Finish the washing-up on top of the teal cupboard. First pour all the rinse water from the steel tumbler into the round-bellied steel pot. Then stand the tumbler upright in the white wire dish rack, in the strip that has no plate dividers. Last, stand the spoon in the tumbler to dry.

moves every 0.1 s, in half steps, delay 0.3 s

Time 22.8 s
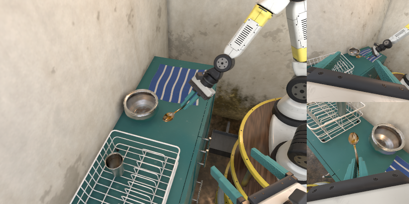C548 R523704430439577482440470574009e621587459 L543632323459529586591508541110e639587314

R444454452543442512500
R442460452543440514500
R441466450541440514500
R441472450541440516500
R439474448541440516500
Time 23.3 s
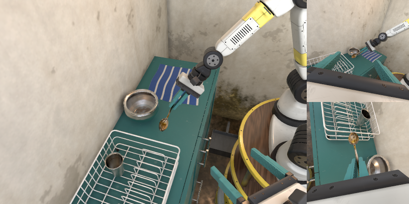C548 R508690418441578480420444520009e618583443 L543632323459529586591507541110e639587314

R439476448541440516500e446524497
R439478448541440516500
R439476450540440518500
R437476446540440518500
R435476443539440516500
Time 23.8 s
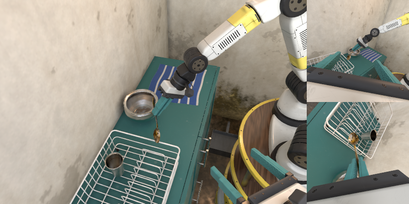C548 R491683403443579478436440451009e605588439 L543632323459529586591507541110e639587314

R431476443539440516500
R428474441538440518500
R426474438536440520500
R424478436534444517500
R426484438530452517500
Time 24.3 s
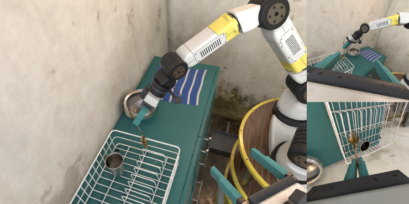C548 R472677388445580476487463408009e589598436 L543632323459529586591507541110e639587314

R433494445525462515500
R442502454517472512500
R453506463509484507500
R469504473506492505500
R485500486
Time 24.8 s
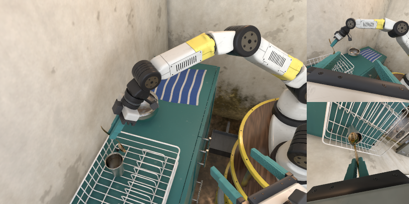C548 R451673371446580473537494407009e569619425 L543632323459529586591507541110e640587314

hold
hold
hold
hold
hold
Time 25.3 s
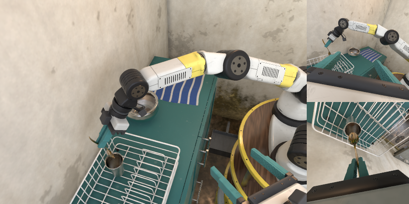C548 R443674365446580473545500411009e562632414 L543632323459529586591507541110e640587314

R506498503
R508498503
hold
hold
hold
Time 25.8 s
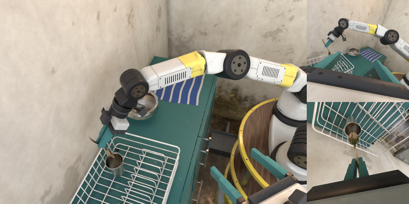C548 R443674365446580473545500411009e562631415 L543632323459529586591507541110e640587314

R504522500498498502500
R506546501
R506564505498500502500
R506570505
R506568503
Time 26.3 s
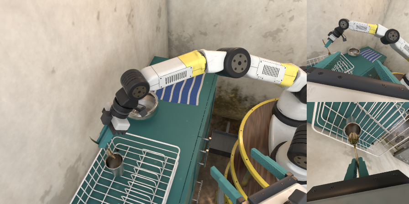C548 R444676365445579472545500411009e563630416 L543632323459529586591507541110e640587314

R506562503
R506552503
R506544503
R506532503
R506522503
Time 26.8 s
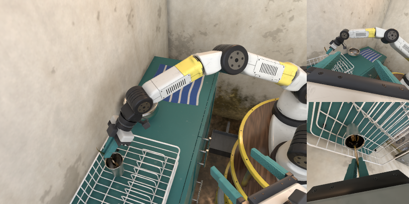C548 R444695365445579472545500411009e562631421 L543632323459529586591507541110e640587314

R504508502
R502502500500500500540
R504500500500500500540
R504500500500500500540
R504500500500500500540
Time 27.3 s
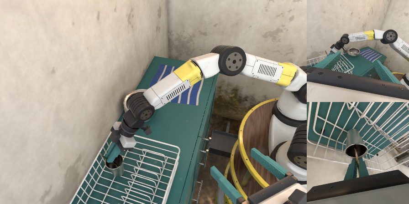C548 R445703366445578472545500411009e561632422 L543632323459529586591507541110e640587314

R502498500500500500540
hold
hold
hold
hold
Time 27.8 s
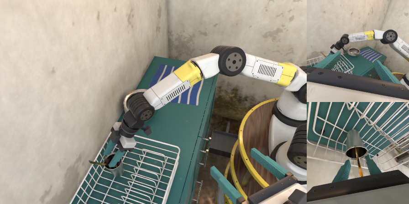C548 R445704366445579472545500411049e561633421 L543632323459529586591507541110e640587314

hold
hold
hold
hold
hold
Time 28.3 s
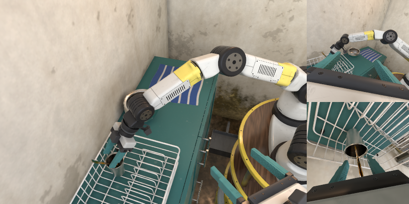C548 R445704366445579472545500411059e561633421 L543632323459529586591507541110e640587314

hold
R517474510
R534448517500500502540
R548430525500500502540
R557428530498500502540e546430545
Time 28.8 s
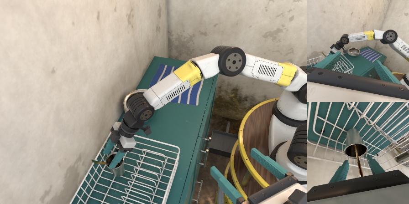C548 R445703366445579472545500411059e561633421 L543632323459529586591507541110e640587314

R565430535497500506540
R571436535495500508540
R569442533495500508529
R561448532495498506500
R552458525498498504500
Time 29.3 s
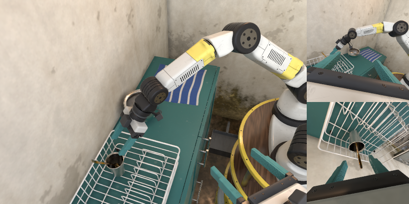C548 R457687372442576471545500411081e573613431 L543632323459529586591507541110e640587314

R542468522498500504500
R525480513
R510492505
hold
hold
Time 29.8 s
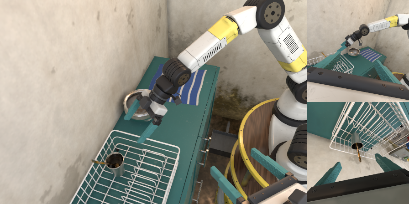C548 R473674380438572468545500411110e590598440 L543632323459529586591507541110e639587314

hold
hold
hold
hold
hold
